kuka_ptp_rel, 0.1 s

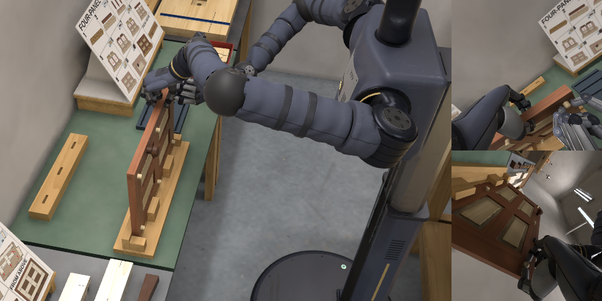R joints 40 57 -77 114 -73 -30 43, 566 -149 1084, 100 -3 1, 3 100 9, 6, tips 18 31 107, 18 60 108, 7 45 63, -10 42 56, -22 42 51. L joints 105 4 -115 87 67 -61 89, 584 -69 1102, 0 0 -100, -100 9 0, 14, tips 16 -30 124, 24 -59 126, 6 -59 125, -10 -43 56, -22 -42 51. Torso joints 830. Camera 353 1106 2125, 3 -71 -71, -99 -9 5

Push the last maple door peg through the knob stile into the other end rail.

R: PTP_REL {A1 -0.39, A2 0.62, A3 0.03, A4 0.55, A5 -0.46, A6 -0.21, A7 0.32}
R: GRIP(9.9)
R: SET_thumb({thumb_x 0.0, thumb_y 1.8, thumb_z -0.7})
R: SET_index({index_x 0.5, index_y 1.2, index_z -0.9})
R: SET_middle({middle_x 0.0, middle_y -0.6, middle_z 4.7})
R: SET_ring({ring_x 0.1, ring_y -2.2, ring_z 3.3})
R: SET_little({little_x -0.4, little_y -1.0, little_z 3.0})
L: GRIP(0.0)
